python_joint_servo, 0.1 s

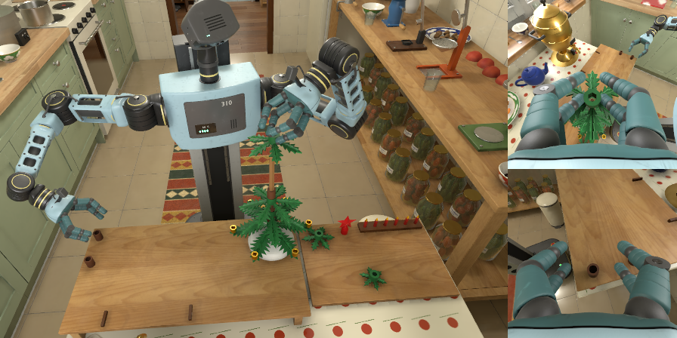R joints 87 119 -101 105 145 -72 -5, 321 -429 137, 36 73 -57, 90 -44 0, 68, tips 19 -42 131, 19 42 131, -19 43 131, -19 -42 131. L joints 87 31 -29 92 99 -95 83, 478 77 482, 26 -77 -57, -95 -32 0, 18, tips 19 17 131, 19 -17 131, -19 -18 131, -19 18 131. Torso joints 599. Base. Camera 1089 -117 948, -72 18 -67, 26 97 -2
right.servo_j([1.515, 2.078, -1.767, 1.824, 2.535, -1.263, -0.088])
right.gripper.move(0.068)
right.move_thumb(0.019, -0.042, 0.131)
right.move_index(0.019, 0.042, 0.131)
right.move_middle(-0.019, 0.043, 0.131)
right.move_ring(-0.019, -0.042, 0.131)
left.servo_j([1.512, 0.547, -0.505, 1.612, 1.725, -1.657, 1.454])
left.gripper.move(0.018)
left.move_thumb(0.019, 0.017, 0.131)
left.move_index(0.019, -0.017, 0.131)
left.move_middle(-0.019, -0.018, 0.131)
left.move_ring(-0.019, 0.018, 0.131)
torso.move(0.599)
base.move(0.000, 0.000, 0.000)

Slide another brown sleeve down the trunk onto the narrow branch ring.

right.servo_j([1.514, 2.079, -1.766, 1.832, 2.534, -1.257, -0.084])
right.gripper.move(0.069)
right.move_middle(-0.019, 0.042, 0.131)
left.servo_j([1.509, 0.551, -0.502, 1.614, 1.727, -1.658, 1.452])
left.move_index(0.019, -0.017, 0.132)
left.move_middle(-0.019, -0.003, 0.125)
left.move_ring(-0.019, 0.003, 0.126)
